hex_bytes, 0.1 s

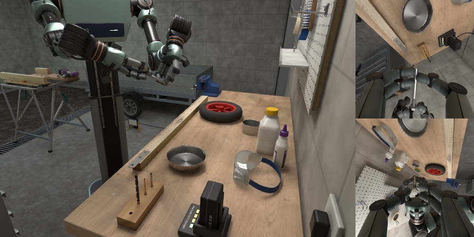R -111 157 781, 77 48 42, -59 31 74, 15, tips 0 -17 146, 12 16 147, -12 16 147. L -48 204 815, -25 81 -53, 60 -30 -74, 0, tips 0 11 129, 12 -6 130, -12 -7 130. Camera 1390, 0 38 92, 100 0 0

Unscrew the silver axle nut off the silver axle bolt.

7F87FE8077F88237FBF078008008008007E38018007E8801800800800800800800FF5800800800800800800800800800
